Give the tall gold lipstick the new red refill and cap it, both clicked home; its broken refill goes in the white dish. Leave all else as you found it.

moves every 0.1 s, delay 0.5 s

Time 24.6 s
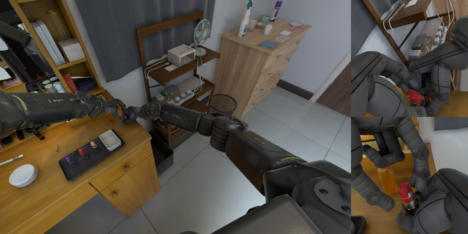C548 R439641368432564465453500588000t515532602i515541601m505539552r491536547l482535543e537597318 L441630369525597506487510401019t513477605i520446606m505445605r492466556l482467550e416548282

Lt500499500i500503499m500501500
Lt501491497i499507498m500505498r500500499l500500499
Lt502484494i498511497m499509496r500500497l501500498
L500498499t502480491i497513495m499511495
L500495498l501500498
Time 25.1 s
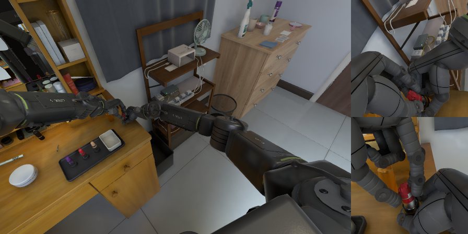C548 R439641368432565465453500588000t515532602i515541601m505539552r491536547l482535543e537597318 L440630369524597507487510401010t513472605i520450606m506449606r492466556l482467550e416547282

L500493498t502480492i497512495m500511495r500500498l501500498
L499490498i498512495r500500498
L499489497r500500498l500500498
L499487498
L499484498r500500498l500500498
Rt503541468i505474482 L499483497
L499487497
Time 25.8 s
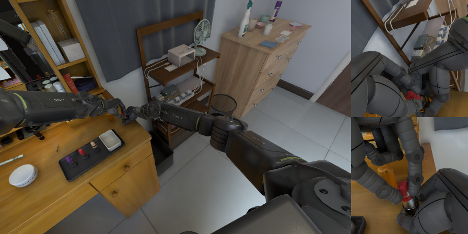C548 R439641368432565465453500588000t515532602i515541601m505539552r491536547l482535543e537597318 L440628368524597507487510401006t512470604i520453606m506450605r492467552l483467547e416545282

L500493498i497510496r500499498l500499499
hold
hold
hold
R501499499t502534478i504479487 L499492496500501501500t503481492m499510495r499499499l500499499
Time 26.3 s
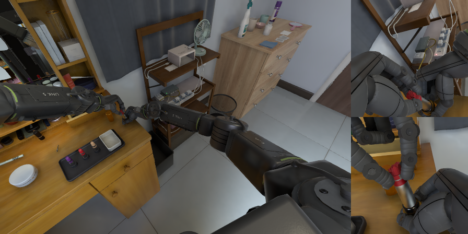C548 R439641368432564465453500588000t515532602i515541602m505539552r491536547l482535543e537597318 L440622368524597507487510401006t512470604i521454605m506450605r492467549l482467545e415540281

Rt499513495i501492497m500500501 L497487492500503501500t503484494i498509497m499509496
Rt500499500i500500501 L495486486500508502500t503486495i498508497m499508496
R501499499t499499500i500501500 L494491482499514503500t502487496m499507497r500499499l500499499
R502498500t499499500i500500499 L493496477499518505500t502488496i498507497
R504498500t499499500i500501499 L491499474499520505500
